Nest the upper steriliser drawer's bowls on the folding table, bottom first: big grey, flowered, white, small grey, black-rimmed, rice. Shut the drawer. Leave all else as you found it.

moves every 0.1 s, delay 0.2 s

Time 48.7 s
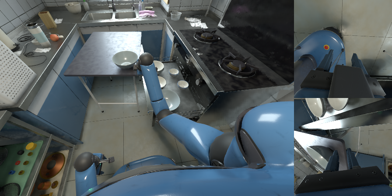C553 R489630400473580554508558419029e529634309 L434691263500600502500498600060e458644186 E485553

R547525492501493495500
R547525492500493495500
R547525492500494496500
R547525491501494496500
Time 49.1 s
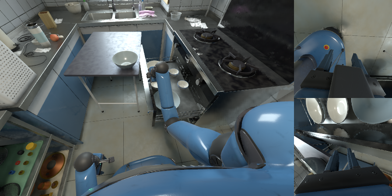C553 R510641396473581552521558421029e541641301 L434691263500600502500498600060e458644186 E485553

R547524490501493495500
R546524487501492494500
R545525484501491494500
R543525480501491494500
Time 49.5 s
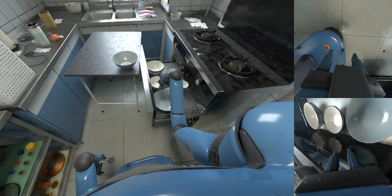C553 R531652392473582550533557425029e549646293 L434691263499600502500498600060e458644186 E485553

R541525476501490493500
R540525472502489493500
R539525471502489493500
R537528474501491493500
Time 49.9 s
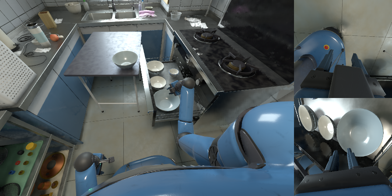C553 R550664383474584548549554432029e554650282 L434691263499600502500498600060e458644186 E485553

R535533479501492494500
R532538488500495496500
R528540496500498498500
R521534500
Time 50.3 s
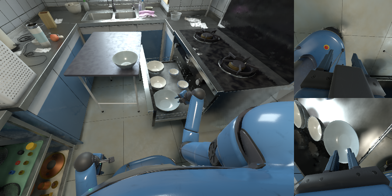C553 R566677372475585546563551441029e556652273 L434691263499600502500498600060e458644186 E485553

R514524501
R507512501
hold
R500500500
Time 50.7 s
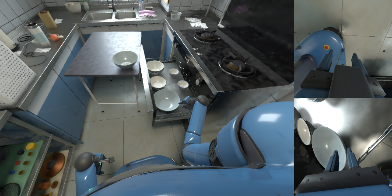C553 R574690372475585546564550442029e557652272 L434691263499600502500498600060e458644186 E485553

hold
R499501500
R491507499
R483515499500499500500
